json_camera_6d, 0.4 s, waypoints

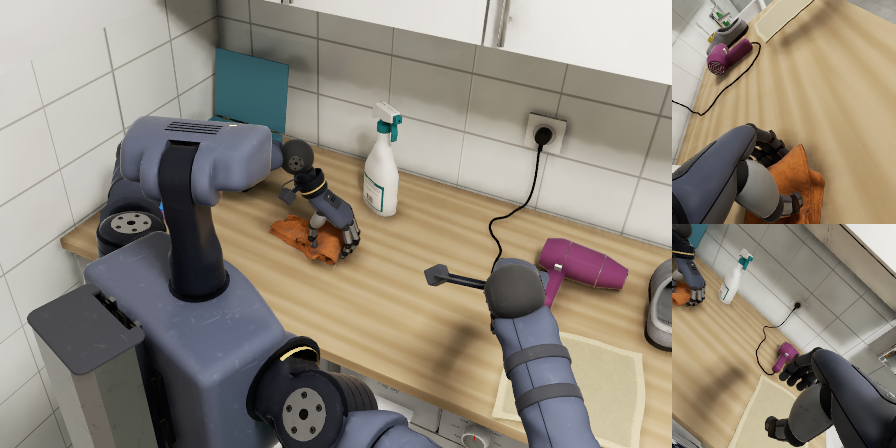R 252 131 1072, 7 65 76, 33 -73 59, 50, tips 15 14 124, 21 79 125, 4 79 125, -12 80 121, -28 81 110. L -15 51 1531, -15 77 63, -95 -29 13, 50, tips 14 -14 124, 21 -79 125, 4 -79 125, -12 -80 122, -27 -81 110. Base. Camera 980, 1 -80 -60
{"right": {"position": [0.252, 0.131, 1.072], "rotation": [-0.942, -0.210, 0.261, 0.328, -0.734, 0.594], "gripper": 0.050, "thumb": [0.015, 0.014, 0.124], "index": [0.021, 0.079, 0.125], "middle": [0.004, 0.079, 0.125], "ring": [-0.012, 0.080, 0.121], "little": [-0.028, 0.081, 0.110]}, "left": {"position": [-0.015, 0.051, 1.531], "rotation": [-0.283, 0.573, -0.769, -0.948, -0.291, 0.132], "gripper": 0.050, "thumb": [0.014, -0.014, 0.124], "index": [0.021, -0.079, 0.125], "middle": [0.004, -0.079, 0.125], "ring": [-0.012, -0.080, 0.122], "little": [-0.027, -0.081, 0.110]}, "base": [0.000, 0.000, 0.000]}

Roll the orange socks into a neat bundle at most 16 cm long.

{"right": {"position": [0.252, 0.130, 1.072], "rotation": [-0.942, -0.210, 0.261, 0.328, -0.734, 0.595], "gripper": 0.049, "thumb": [0.015, 0.015, 0.124], "index": [0.021, 0.079, 0.125], "middle": [0.004, 0.079, 0.125], "ring": [-0.012, 0.080, 0.121], "little": [-0.028, 0.081, 0.110]}, "left": {"position": [-0.016, 0.053, 1.532], "rotation": [-0.283, 0.571, -0.770, -0.948, -0.290, 0.133], "gripper": 0.026, "thumb": [0.015, -0.019, 0.124], "index": [0.021, -0.070, 0.125], "middle": [0.004, -0.070, 0.125], "ring": [-0.012, -0.071, 0.122], "little": [-0.027, -0.076, 0.110]}, "base": [0.000, 0.000, -0.001]}
